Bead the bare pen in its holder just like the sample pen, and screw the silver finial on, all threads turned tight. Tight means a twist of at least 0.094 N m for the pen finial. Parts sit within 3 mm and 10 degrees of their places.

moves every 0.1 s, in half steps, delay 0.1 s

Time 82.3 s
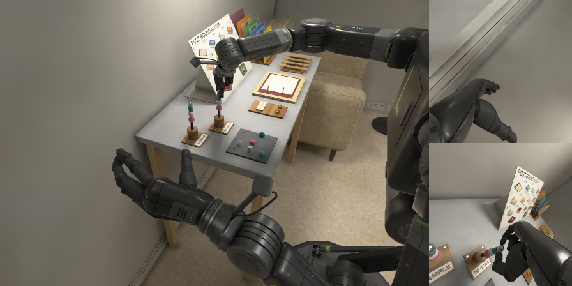C541 R503631473501600500468500595007t518531607i518563608m507543569r490540561l478540555e586579483 L474583338459495591586532541096t515512623i521394624m504394625r487393622l472396602e572639276

R500498502498400502500r500500502l501499503
R500498502498400502500r500500502e566500544
R500498502498400500500m500500501r500500502l500500502
R498496502498406502500r500500502e539494523
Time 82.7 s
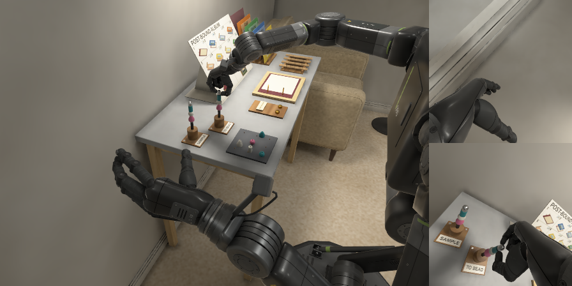C541 R503631473501600500411501546007t518531607i518563608m507543573r490540564l479539558e599578493 L474583338459495591586532541096t515512623i521394624m504394625r487393622l472396602e572639276

R498498502498416502500l500500501
R498496502498422502500
R498496502498422500500
R498498502498422500500
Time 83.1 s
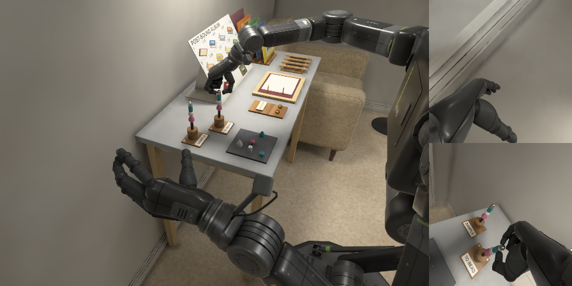C541 R503630473501600501401501484007t518531607i518563608m507543574r490540566l479539559e602580494 L474583338459495591586532541096t515512623i521394624m504394625r487393622l472396602e572639276

R498498500498420502500
R498500498500416502500
R500498498500420500500t500504500i501497500
R502498498500446500500t500505500i501495500
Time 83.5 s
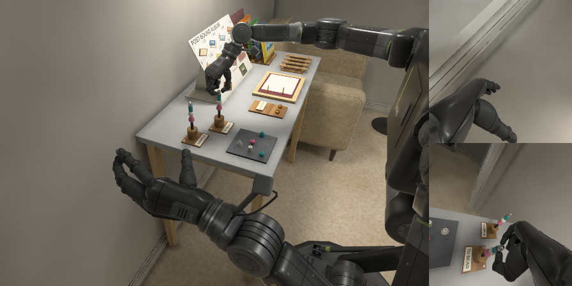C541 R502631473500600500428500431007t518531607i518563608m507543574r490540566l479539559e592584487 L474583338459495591586532541096t515512623i521394624m504394625r487393622l472396602e572639276

R502498498500474500500
Rt500499500i499500500
Rt500501498i500498498m500500499r500500499
Rt501504497i501495497m500500497r500500497l501500498
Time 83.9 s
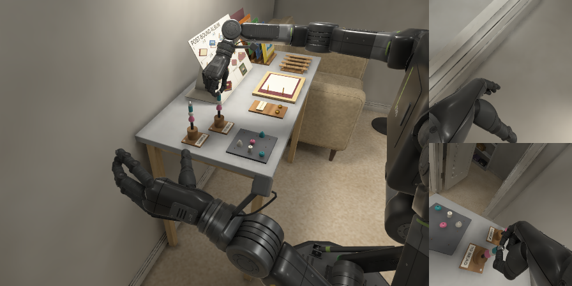C541 R502630473500600500442500418003t518533607i518560608m507543574r490540566l479539559e589584485 L474583338459495591586532541096t515512623i521394624m504394625r487393622l472396602e572639276

Rt500507496i501493496
Ri501494497m500500497r500500497l501500497
R502498502500508502500t500507497i501493497m500500497r500500497
R502498502500540500500m500500497r500500497l501500497
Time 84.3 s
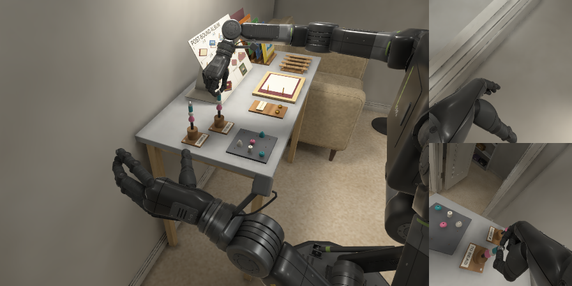C541 R502631473500600500441500419002t518534606i518559607m507543570r490540562l479539556e590584486 L474583338459495591586531541096t515512623i521394624m504394625r487393622l472396602e572639276

R504498503500574500500m500500497r500500497
R504498503500584500500t501507497m500500497r500500497l500500498e559482539
R504498501500580502500
R504498499500578500500m500500497r500501498l500501498
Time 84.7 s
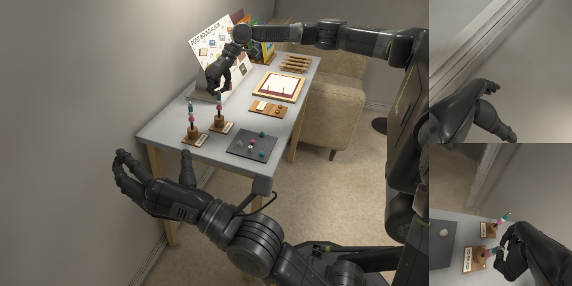C541 R502631474501600500409501458002t517534606i518559607m507543566r490540559l479539554e601581493 L474583338459495591586532541096t515512623i521394624m504394625r487393622l472396602e572639276

R504498499500580500500e513488508
R502498500500580500500
R502498500500584500500m500501499r499501499l500501499
R502498500500592500500
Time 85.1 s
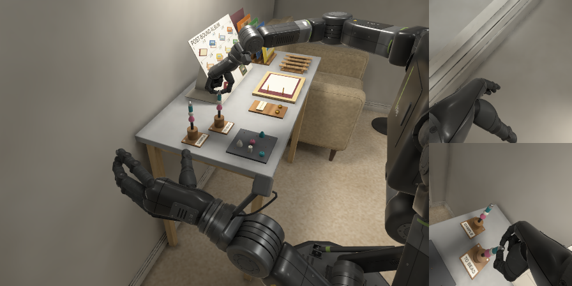C541 R503631474501600500401501517002t517534606i518559607m507543564r490541558l479540552e601579494 L474583338459495591586532541096t515512623i521394624m504394625r487393622l472396602e572639276

R502498500500598500500
R502498500500602500500m500501499r500501499l500501499e436496460
R504498499500606500500
R504498499502606498500
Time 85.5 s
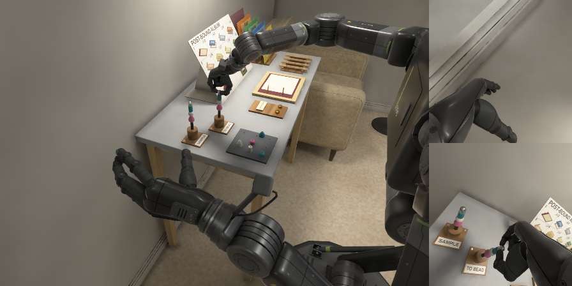C541 R503631474499600499439500579002t517534606i518559608m507545563r490542556l478541551e589579486 L474583338459495591586532541096t515512623i521394624m504394625r487393622l472396602e572639276

R504498498502606498500e420504428
R504498498500604498500
R504498498500600498500
R503498496500594498500
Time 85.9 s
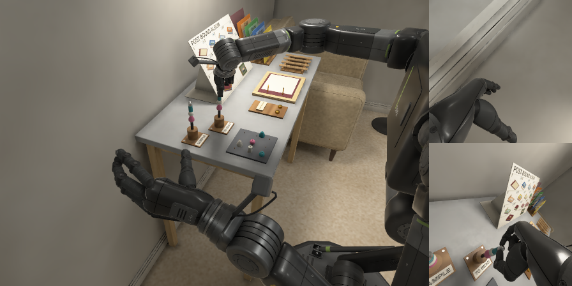C541 R503631473499600500513500599002t517534606i518559608m507545562r490542556l478542551e574581470 L474583338459495591586531541096t515512623i521394624m504394625r487393622l472396602e572639276

R504498498500584500500t501506497r500501500
R504498498500558500500t500502499i500497499
R504498499500526500500t500499500i500501500r500499500
R502498502500500500500t500499500r500499500
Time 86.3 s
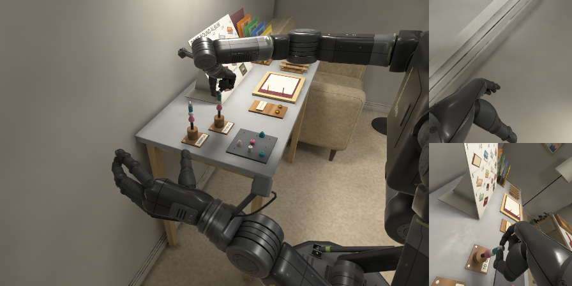C541 R503631473500600500561500580003t517534606i518559608m507545562r490543556l478542551e566581456 L474583338459495591586531541096t515512623i521394624m504394625r487393622l472396602e572639276

R502498502500478500500t500498500i500502500e511496523
R501498504500450500500t500498500i500502500
R502498504500426500500t500498500i500502500
R502500504498410500500m500499503r500499502l500499502e555496582
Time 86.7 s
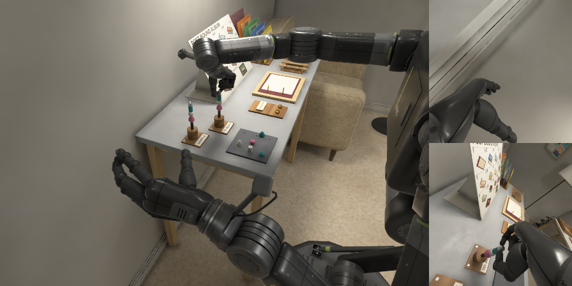C541 R502630473500600500539500592006t517532606i518561608m507545562r490542556l478542551e572581466 L474583338459495591586531541096t515512623i521394624m504394625r487393622l472396602e572639276

R502498504498404500500m500498507r500499503l500498505
R502496502500402500500i499501500m500499509r500499507l500499504e570490576
R502498502500400500500l501499506
R502498502498400500500i500501500m499500505r500500504e570492562
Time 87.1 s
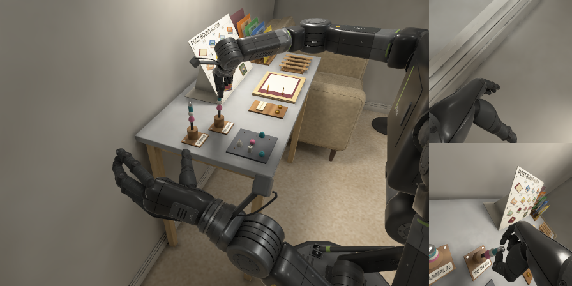C541 R503631473501600501467500595007t517531606i518563608m507543570r490540561l478540555e585579483 L474583338459495591586532541096t515512623i521394624m504394625r487393622l472396602e572639276

R500498502498400500500r500500502l501499503
R500498502498400502500r500500502
R500498502496400502500r500500502l500500501e557500535
R500498502498406500500e539490523
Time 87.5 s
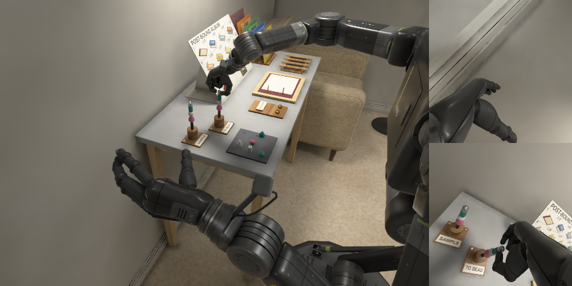C541 R503631473501600501411501546007t517531606i518564608m506543574r490540565l479539559e599578493 L474583338459495591586532541096t515512623i521394624m504394625r487393622l472396602e572639276

R498496502498418502500
R496498502496422502500
R498498502498422500500
R498498500498424500500
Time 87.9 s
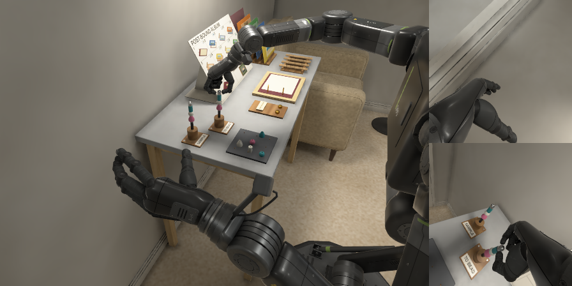C541 R502631474500600500401501484007t517531606i518564608m506543574r490540566l479539560e602580494 L474583338459495591586532541096t515512623i521394624m504394625r487393622l472396602e572639276

R498498500498422500500
R500498500500416500500
R500498498500420502500t500503500i500496500
R500498498498446502500t500505500i500495500
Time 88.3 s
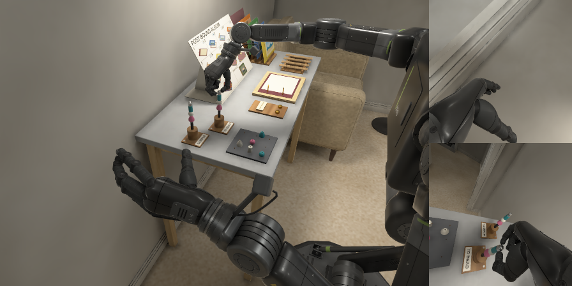C541 R502630474500600500428500430007t517531606i518564608m506543574r490540566l479539560e592584487 L474583338459495591586532541096t515512623i521394624m504394625r487393622l472396602e572639276

R502498498500474500500i500495500
Ri501495500
Rt500499499i500497498
R502498502500500500500t501502497i501495496m500501498r500500497l500500498
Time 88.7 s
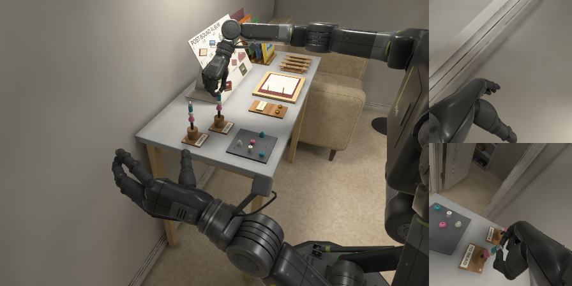C541 R502630473500600500442500418002t517534607i518559609m506543574r490540566l479539560e589584485 L474583338459495591586531541096t515512623i521394624m504394625r487393622l472396602e572639276

Rt501506496i501493495m501500497l501500497
Ri501494497m500500497r500500497
Rt500507498i501493498m500500497r500500497l501501497
R502498500500508500500m500500497r500500497
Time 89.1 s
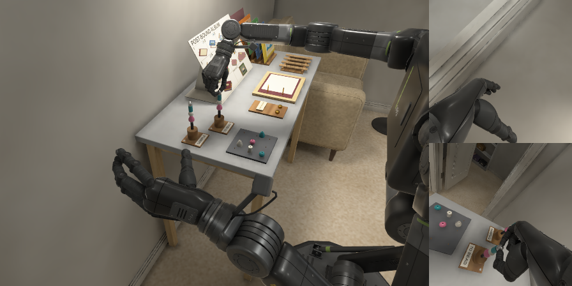C541 R501631473500600500442500418001t518534605i518558607m506543571r490540563l479539557e589584485 L474583338459495591586531541096t515512623i521394624m504394625r487393622l472396602e572639276

R502498502500542500500t501508497i501493497m500500497r500500497l500500498
R504498503502574500500m500500497r500500497l500500498
R506498503500584502500e564484542
R504498501500580502500m500500497r500501498l500501498
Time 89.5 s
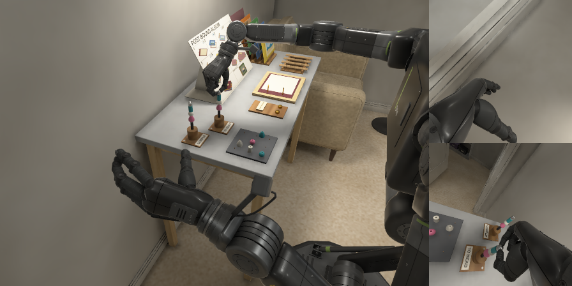C541 R502631474501600501416501445001t517534606i518558608m506543567r490540559l479540554e599583492 L474583338459495591586532541096t515512623i521394624m504394625r487393622l472396602e572639276

R504498499500578500500
R504498498498580500500
R502498500498580500500m500501498r499501499l500501499
R502498500500584500500
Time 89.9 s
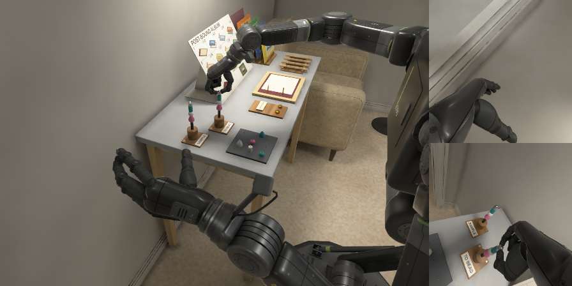C541 R502631474500600500400500501001t517534606i518558608m506543564r491541557l479541552e602578494 L474583338459495591586532541096t515512623i521394624m504394625r487393622l472396602e572639276

R502498498502594500500
R502498500500600500500m500501500r500501499
R502498500500602500500
R502498500502606498500
